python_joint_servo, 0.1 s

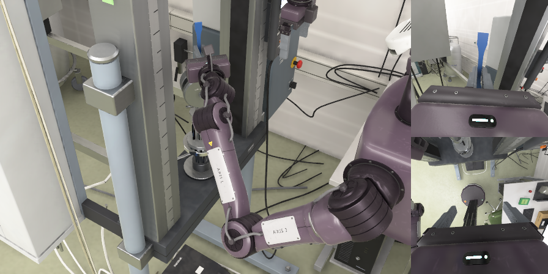R joints 170 19 -138 97 -84 69 138, 410 -172 537, 0 0 -100, 0 -100 0, 110. L joints 45 10 -27 100 -35 -32 48, 645 -80 482, 71 -70 -5, -70 -71 0, 10. Torso joints 944. Camera -16 927 1287, 39 -61 -69, -84 -54 0
right.servo_j([2.963, 0.337, -2.403, 1.702, -1.470, 1.199, 2.404])
right.gripper.move(0.110)
left.servo_j([0.785, 0.168, -0.474, 1.739, -0.604, -0.559, 0.836])
left.gripper.move(0.010)
torso.move(0.944)

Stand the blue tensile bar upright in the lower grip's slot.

left.servo_j([0.773, 0.172, -0.477, 1.741, -0.595, -0.551, 0.827])
left.gripper.move(0.000)
